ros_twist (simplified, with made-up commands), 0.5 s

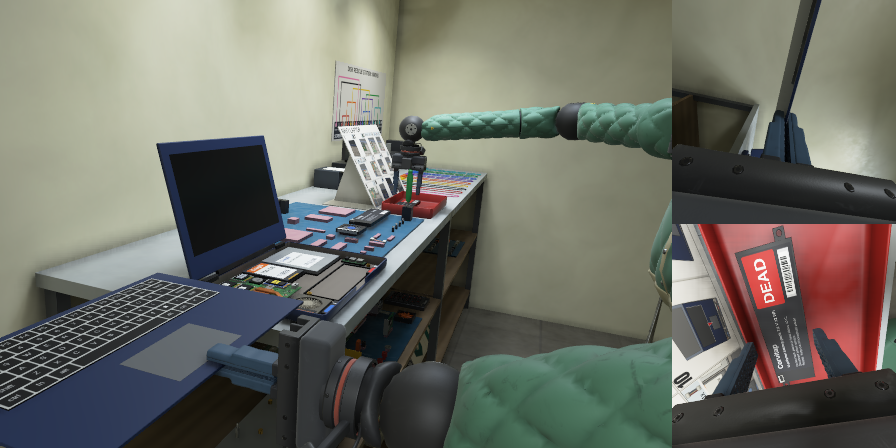R 797 -699 63, 0 0 -100, -100 -1 0, 67. L 654 612 89, 100 0 0, 0 0 100, 3. Base. Camera 392 999 343, 35 -91 -23, -93 -37 6

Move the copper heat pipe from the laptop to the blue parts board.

right_twist: {linear: {x: -0.004, y: 0.181, z: 0.171}, angular: {x: 0.00, y: -0.01, z: 0.20}}
right_gripper: {position: 0.014}
left_twist: {linear: {x: 0.000, y: 0.001, z: -0.001}, angular: {x: 0.00, y: 0.00, z: 0.00}}
left_gripper: {position: 0.000}
cmd_vel: {linear: {x: 0.000, y: 0.000}, angular: {z: 0.000}}
